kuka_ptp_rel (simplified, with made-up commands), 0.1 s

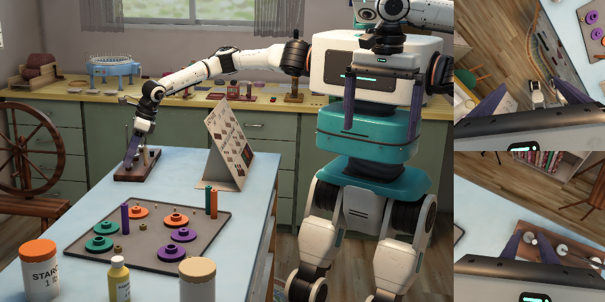R joints 115 107 -129 86 -109 56 33, 323 -718 810, 26 -27 -93, -72 -70 -1, 44. L joints 122 39 -96 102 -62 99 -116, 410 161 1101, 0 0 -100, 0 -100 0, 128. Torso joints 347. Base. Camera 1489 536 1419, -77 -55 -32, -59 81 1

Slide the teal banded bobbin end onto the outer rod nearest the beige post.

R: PTP_REL {A1 -0.35, A2 0.50, A3 2.40, A4 0.76, A5 -0.09, A6 2.04, A7 -0.44}
